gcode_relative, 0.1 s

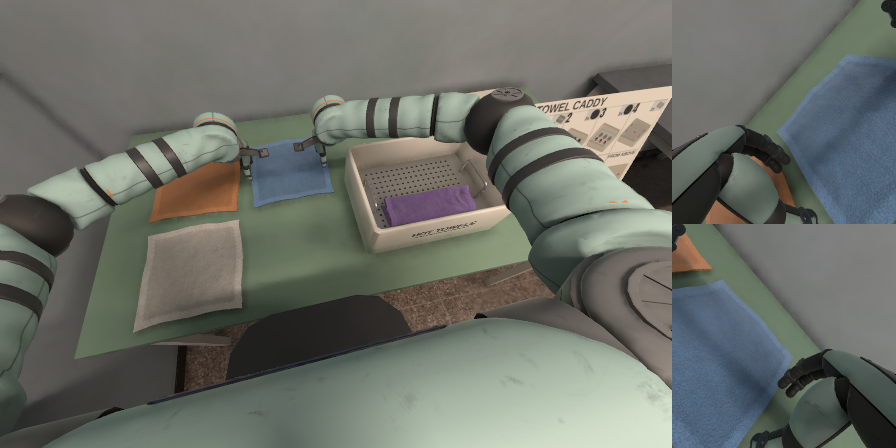R 582 -91 890, -8 -1 -100, 100 2 -8, 50, tips 13 8 104, 18 70 105, 4 70 105. L 579 112 890, -7 0 -100, -100 -2 7, 50, tips 13 -8 104, 18 -71 105, 3 -70 105. Base. Camera 100 -15 1402, 45 -12 -89, -22 -97 2

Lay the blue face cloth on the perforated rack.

T1 G91 G1 X7.0 Y0.0 Z-10.8 A-0.1 B-0.9 C0.0 S49.6
T2 G91 G1 X7.1 Y0.6 Z-10.9 A0.0 B-0.9 C0.0 S49.8
